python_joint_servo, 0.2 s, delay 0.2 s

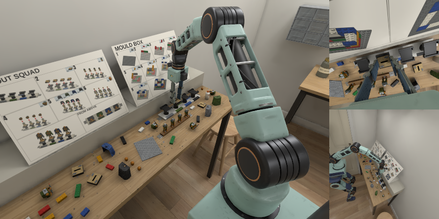R joints 25 49 1 74 0 57 -30, 582 -250 77, 0 1 -100, 9 -100 -1, 39. Torso joints 385. Base. Camera -9 336 635, 60 -51 -61, -64 -77 1
arm.servo_j([0.438, 0.861, 0.013, 1.287, -0.001, 0.998, -0.521])
arm.gripper.move(0.039)
torso.move(0.385)
base.move(0.000, 0.000, 0.000)

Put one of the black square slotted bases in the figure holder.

arm.servo_j([0.441, 0.862, 0.015, 1.290, 0.001, 0.995, -0.524])
arm.gripper.move(0.054)
